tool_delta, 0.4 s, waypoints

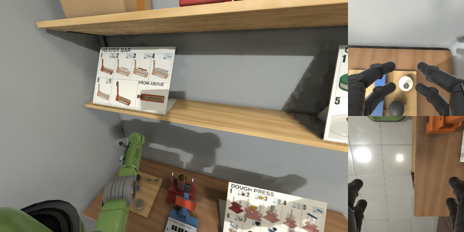R 610 638 -99, 0 100 0, 29 0 96, 126, tips 18 -74 147, 18 74 147, -18 74 147, -18 -74 147. L -353 687 582, -50 85 16, 30 0 95, 32, tips 19 24 147, 18 -24 146, -18 -24 146, -18 24 146. Base. Camera 871, 0 49 87, 100 0 0

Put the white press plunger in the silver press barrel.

R500500500500500500500i500500500m500500500 L490501514500500500500t500500500i500500500m500500500r500500500 B500500500
